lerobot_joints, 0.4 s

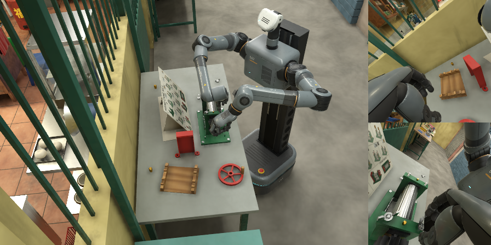R joints 110 33 -102 78 -48 107 20, 436 -12 243, 0 1 -100, -79 -62 0, 34, tips 17 21 124, 26 72 125, 6 72 124, -13 40 67. L joints 89 80 -69 107 90 -64 30, 628 202 360, 0 0 -100, -93 37 0, 42, tips 17 -17 124, 26 -76 125, 6 -76 124, -13 -40 67. Torso joints 641. Base. Camera 1338 971 1547, -38 -57 -73, -78 62 -9
{"right_j1.pos": 109.8, "right_j2.pos": 33.3, "right_j3.pos": -102.3, "right_j4.pos": 78.4, "right_j5.pos": -48.3, "right_j6.pos": 107.4, "right_j7.pos": 20.2, "right_grip.pos": 36, "right_thumb_x.pos": 17.3, "right_thumb_y.pos": 21.2, "right_thumb_z.pos": 124.0, "right_index_x.pos": 25.8, "right_index_y.pos": 71.8, "right_index_z.pos": 124.8, "right_middle_x.pos": 5.6, "right_middle_y.pos": 72.2, "right_middle_z.pos": 124.5, "right_ring_x.pos": -13.1, "right_ring_y.pos": 40.4, "right_ring_z.pos": 66.9, "left_j1.pos": 89.3, "left_j2.pos": 79.8, "left_j3.pos": -68.7, "left_j4.pos": 107.1, "left_j5.pos": 90.3, "left_j6.pos": -64.4, "left_j7.pos": 29.7, "left_grip.pos": 44, "left_thumb_x.pos": 16.6, "left_thumb_y.pos": -17.4, "left_thumb_z.pos": 123.8, "left_index_x.pos": 26.1, "left_index_y.pos": -75.5, "left_index_z.pos": 124.8, "left_middle_x.pos": 5.6, "left_middle_y.pos": -76.2, "left_middle_z.pos": 124.3, "left_ring_x.pos": -13.1, "left_ring_y.pos": -40.0, "left_ring_z.pos": 66.8, "t1.pos": 640.6, "forward.pos": 0.0, "left.pos": 0.0, "turn_left.pos": 0.0}

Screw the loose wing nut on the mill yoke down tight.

{"right_j1.pos": 122.8, "right_j2.pos": 31.1, "right_j3.pos": -107.8, "right_j4.pos": 89.8, "right_j5.pos": -63.0, "right_j6.pos": 101.8, "right_j7.pos": -17.3, "right_grip.pos": 36, "right_thumb_x.pos": 16.9, "right_thumb_y.pos": 20.5, "right_thumb_z.pos": 123.4, "right_index_x.pos": 25.7, "right_index_y.pos": 71.7, "right_index_z.pos": 124.8, "right_middle_x.pos": 5.6, "right_middle_y.pos": 72.8, "right_middle_z.pos": 124.4, "right_ring_x.pos": -13.3, "right_ring_y.pos": 40.4, "right_ring_z.pos": 67.0, "left_j1.pos": 89.3, "left_j2.pos": 79.7, "left_j3.pos": -68.8, "left_j4.pos": 107.2, "left_j5.pos": 90.2, "left_j6.pos": -64.3, "left_j7.pos": 29.9, "left_grip.pos": 44, "left_thumb_x.pos": 17.4, "left_thumb_y.pos": -17.6, "left_thumb_z.pos": 123.9, "left_index_x.pos": 26.2, "left_index_y.pos": -75.6, "left_index_z.pos": 124.8, "left_middle_x.pos": 5.6, "left_middle_y.pos": -76.2, "left_middle_z.pos": 124.3, "left_ring_x.pos": -13.1, "left_ring_y.pos": -40.0, "left_ring_z.pos": 66.9, "t1.pos": 641.2, "forward.pos": 0.1, "left.pos": 0.0, "turn_left.pos": 0.0}
